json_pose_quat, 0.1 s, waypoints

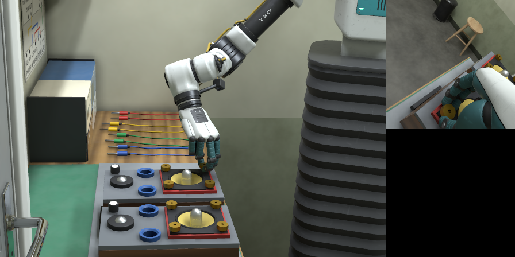R 438 -367 132, 0 0 -100, 72 69 -1, 15, tips 15 33 124, 24 62 125, 6 64 125, -10 40 63, -21 39 57. Base. Camera 1744 -95 697, -92 -21 -34, -24 97 4
{"arm": {"position": [0.438, -0.367, 0.132], "rotation": [0.001, -0.392, -0.920, 0.003], "gripper": 0.015, "thumb": [0.015, 0.033, 0.124], "index": [0.024, 0.062, 0.125], "middle": [0.006, 0.064, 0.125], "ring": [-0.010, 0.040, 0.063], "little": [-0.021, 0.039, 0.057]}, "base": [0.000, 0.000, 0.000]}

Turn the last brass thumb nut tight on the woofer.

{"arm": {"position": [0.440, -0.366, 0.133], "rotation": [0.002, -0.643, -0.766, 0.001], "gripper": 0.000, "thumb": [0.017, 0.047, 0.119], "index": [0.023, 0.056, 0.123], "middle": [0.005, 0.057, 0.122], "ring": [-0.010, 0.040, 0.060], "little": [-0.021, 0.039, 0.055]}}
